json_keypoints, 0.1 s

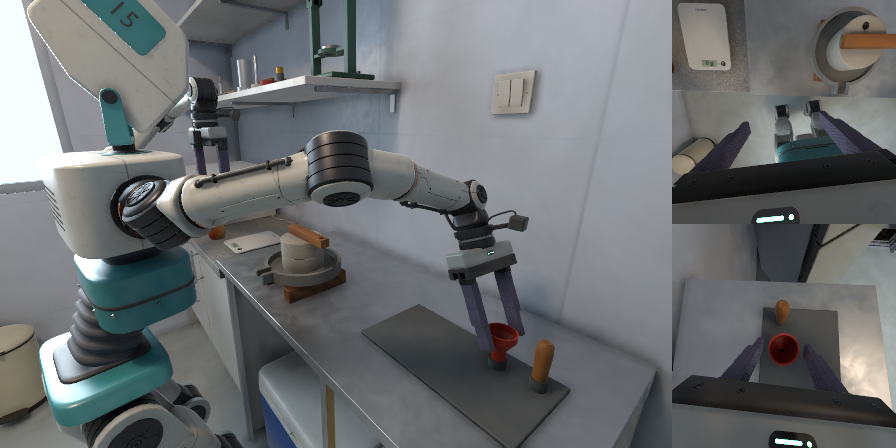R 444 -668 75, -13 -41 -90, -95 30 0, 74. L 295 87 280, 0 0 -100, 0 -100 0, 128. Base. Camera -119 -805 453, 68 67 -30, 70 -72 -2
{"right": {"points": [459.0, -619.2, 183.2, 488.7, -682.2, 74.8, 399.1, -654.4, 74.6]}, "left": {"points": [294.8, 87.1, 400.2, 294.8, 13.0, 280.2, 294.8, 161.0, 280.1]}, "base": [0.0, 0.0, 0.000]}

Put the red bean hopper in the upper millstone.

{"right": {"points": [458.7, -619.2, 183.2, 477.2, -678.6, 74.8, 410.6, -657.9, 74.6]}, "left": {"points": [294.8, 86.9, 400.0, 294.8, 12.8, 280.1, 294.8, 160.8, 280.0]}}
